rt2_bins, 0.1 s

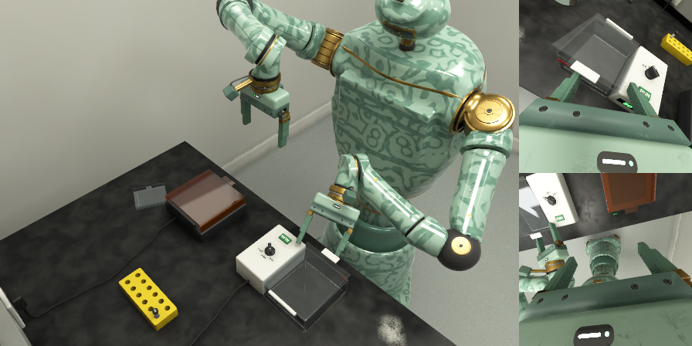R 458 -122 279, 0 0 -100, 0 -100 0, 110. L 494 103 71, 78 19 -59, 33 -93 14, 83. Camera 1048 471 922, -51 -52 -68, -72 69 0

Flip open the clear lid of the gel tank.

0 128 128 128 128 128 128 0 128 127 136 130 128 121 63
